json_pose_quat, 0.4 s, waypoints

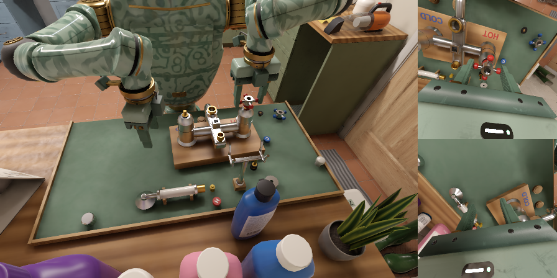R 518 -90 1038, 1 1 -100, -97 24 0, 54. L 453 182 1062, 0 1 -100, -6 100 1, 58. Base. Camera 892 -19 1440, -63 13 -76, 17 98 3
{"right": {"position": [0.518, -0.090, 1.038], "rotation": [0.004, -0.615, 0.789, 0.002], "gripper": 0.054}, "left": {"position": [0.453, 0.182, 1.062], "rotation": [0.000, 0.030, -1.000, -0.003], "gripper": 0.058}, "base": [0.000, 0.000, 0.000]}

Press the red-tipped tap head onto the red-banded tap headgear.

{"right": {"position": [0.518, -0.090, 1.037], "rotation": [0.005, -0.615, 0.788, 0.002]}, "left": {"position": [0.453, 0.182, 1.047], "rotation": [0.002, 0.031, -1.000, -0.002], "gripper": 0.048}}
